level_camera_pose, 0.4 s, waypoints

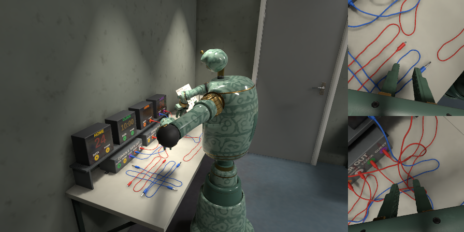R 30 566 1556, -27 90 35, 79 0 61, 26. L -50 607 1094, -6 91 41, 99 0 14, 25. Base. Camera 753, -1 34 94, 100 2 0
R507642639473590535579500561026 L487652523494591541599500514025 B500500500

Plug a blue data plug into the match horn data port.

R535651657492590543598499519026 L509654549513590541595500470025
